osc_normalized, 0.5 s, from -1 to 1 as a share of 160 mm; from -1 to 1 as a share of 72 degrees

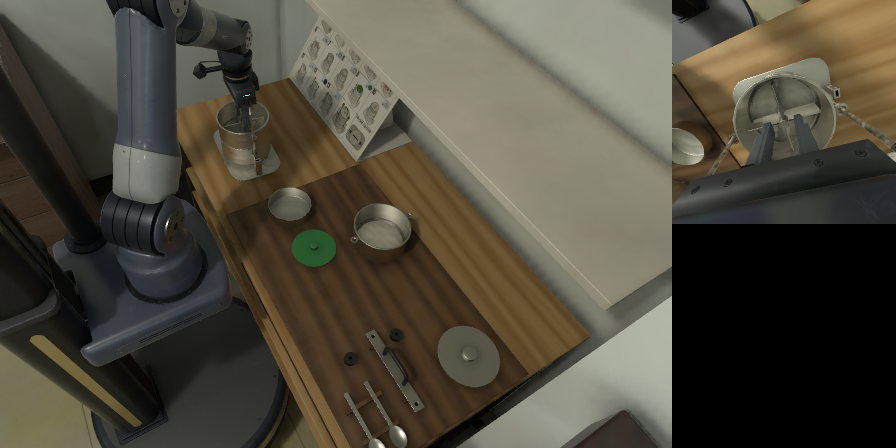R 371 317 123, 1 1 -100, 8 100 1, 30. Base. Camera 69 -564 907, 35 48 -80, 86 -51 7

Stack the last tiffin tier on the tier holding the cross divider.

[0.152, -0.359, 0.368, -0.001, 0.000, 0.012, 0.45, 0.000, 0.000, 0.000]
